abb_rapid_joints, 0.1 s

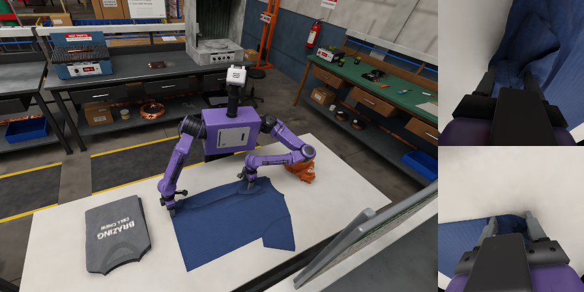R joints 137 1 -29 121 54 -31 20, 374 -409 837, 0 0 -100, -98 -21 0, 60. L joints 73 42 85 137 35 107 -16, 283 81 841, 0 0 -100, 98 21 0, 60. Torso joints 727. Base. Camera 1033 -362 1909, -71 22 -67, 23 97 7
T_ROB_R: MoveAbsJ [137.0,1.3,-29.1,121.5,53.9,-30.6,19.6], vmax, fine, tool0;
T_ROB_R: g_MoveTo 60.4;
T_ROB_L: MoveAbsJ [72.7,41.5,84.6,137.4,34.8,107.2,-15.5], vmax, fine, tool0;
T_ROB_L: g_MoveTo 60.2;
Set_torso [727.2];
Set_base [0.0,0.0,0.0];

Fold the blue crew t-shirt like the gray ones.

T_ROB_R: MoveAbsJ [139.9,-1.1,-30.1,123.1,53.4,-33.2,21.7], vmax, fine, tool0;
T_ROB_L: MoveAbsJ [74.5,41.8,86.6,138.4,37.3,108.8,-16.1], vmax, fine, tool0;
T_ROB_L: g_MoveTo 60.4;
